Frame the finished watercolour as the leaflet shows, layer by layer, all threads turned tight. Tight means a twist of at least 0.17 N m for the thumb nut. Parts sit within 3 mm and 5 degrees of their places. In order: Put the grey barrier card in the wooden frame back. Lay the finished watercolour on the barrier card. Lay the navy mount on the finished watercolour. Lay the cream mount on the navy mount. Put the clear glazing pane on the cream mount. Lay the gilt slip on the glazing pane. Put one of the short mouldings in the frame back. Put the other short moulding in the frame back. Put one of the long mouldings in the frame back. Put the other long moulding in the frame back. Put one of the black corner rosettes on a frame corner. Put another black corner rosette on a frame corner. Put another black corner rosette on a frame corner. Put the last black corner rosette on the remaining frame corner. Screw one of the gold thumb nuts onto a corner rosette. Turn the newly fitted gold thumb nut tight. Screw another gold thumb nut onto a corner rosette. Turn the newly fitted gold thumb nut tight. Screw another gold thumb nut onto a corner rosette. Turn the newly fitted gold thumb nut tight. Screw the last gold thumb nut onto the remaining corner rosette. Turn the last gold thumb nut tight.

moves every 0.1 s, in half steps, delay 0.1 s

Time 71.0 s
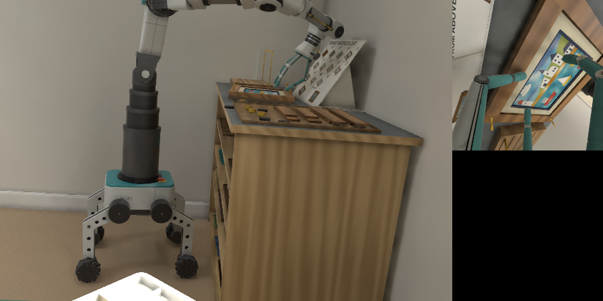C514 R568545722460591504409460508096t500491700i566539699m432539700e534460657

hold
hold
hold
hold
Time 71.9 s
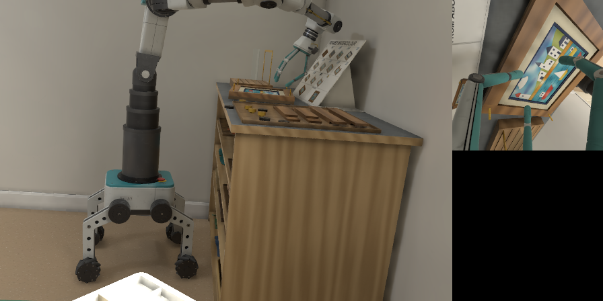C514 R565539725462592504408461508089t500484700i559534699m440534700e533457657

R433404581501496486500i489494500m510494500
R436404584501496486500i489494500m510494500
R436404587501496486500i490494500m510494500e494438535
R439408593501494486500i490494500m510494500e494438546
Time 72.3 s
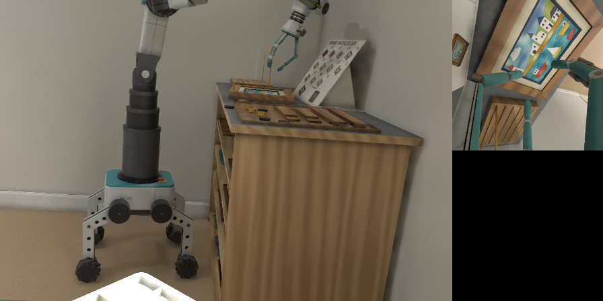C514 R556524738470595503405470506070t500484700i546527699m452527700e532447660

R441416598499494484500i490494500m510494500e495440562
R445428608499494484500i490494500m511494500e496448575
R451438617499494484500i490494500m511494500e497456590
R459450626501496486500i490494500m511494500e495462603
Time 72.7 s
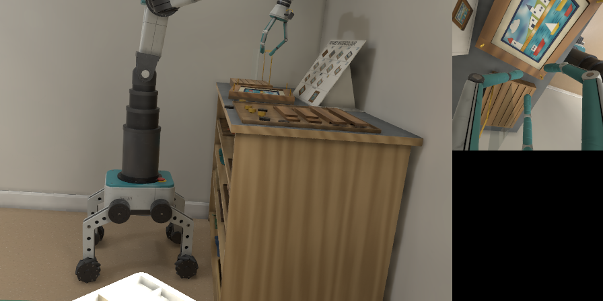C514 R547510754478598502402478503051t500484700i533519699m465520700e531436670

R466462630501496486500i490494500m511494500
R474474634501496486500i490494500m511494500
R478486638499494484500i490494500m510494500
R484494638499494484500t500504499i496498499m504498499
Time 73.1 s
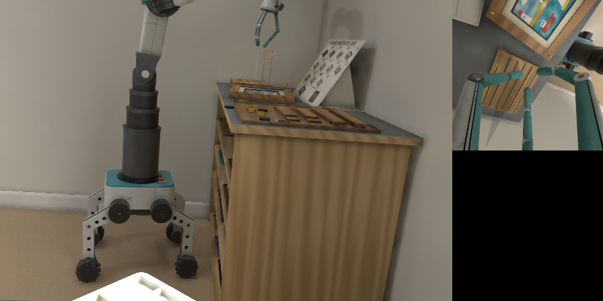C514 R542503776487599501401487500030t500484700i521512699m479512700e530430688

R487500638501494483500t500501500i499500500m501499500
R487502630501496486500t500501499i498499499m503498499
R487502616501496486500t500498500i498499500m502499500
R490500589500498489500m502499500
